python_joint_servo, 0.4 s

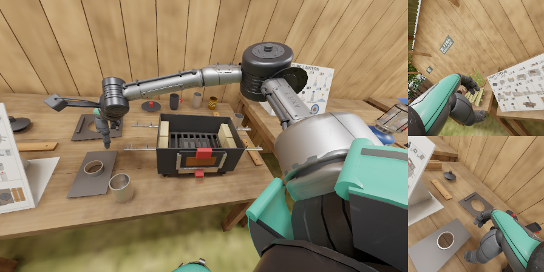R joints 119 39 -116 100 63 -51 85, 621 -103 151, 0 18 -98, 99 -12 -2, 67, tips 15 6 124, 24 87 125, 7 88 125, -10 40 66, -21 39 60. L joints 124 108 -76 123 85 -57 18, 481 436 425, 47 -1 -88, -88 0 -47, 47, tips 15 -16 124, 24 -77 125, 6 -77 126, -10 -40 66, -22 -39 59. Torso joints 149. Base. Head -43 32. Camera 176 -61 532, 47 -58 -66, -66 -73 17
right.servo_j([2.081, 0.687, -2.033, 1.747, 1.095, -0.895, 1.483])
right.gripper.move(0.067)
right.move_thumb(0.015, 0.006, 0.124)
right.move_index(0.024, 0.087, 0.125)
right.move_middle(0.007, 0.088, 0.125)
right.move_ring(-0.010, 0.040, 0.066)
right.move_little(-0.021, 0.039, 0.060)
left.servo_j([2.156, 1.890, -1.335, 2.138, 1.482, -0.988, 0.312])
left.gripper.move(0.047)
left.move_thumb(0.015, -0.016, 0.124)
left.move_index(0.024, -0.077, 0.125)
left.move_middle(0.006, -0.077, 0.126)
left.move_ring(-0.010, -0.040, 0.066)
left.move_little(-0.022, -0.039, 0.059)
torso.move(0.149)
base.move(0.000, 0.000, 0.000)
head.move(-0.750, 0.551)

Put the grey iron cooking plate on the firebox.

right.servo_j([1.809, 0.545, -1.893, 1.130, 1.658, -0.573, 0.573])
right.gripper.move(0.066)
right.move_middle(0.007, 0.087, 0.125)
right.move_ring(-0.010, 0.040, 0.065)
right.move_little(-0.021, 0.039, 0.059)
left.servo_j([2.155, 1.891, -1.337, 2.139, 1.481, -0.986, 0.312])
left.move_index(0.024, -0.078, 0.125)
left.move_middle(0.006, -0.078, 0.126)
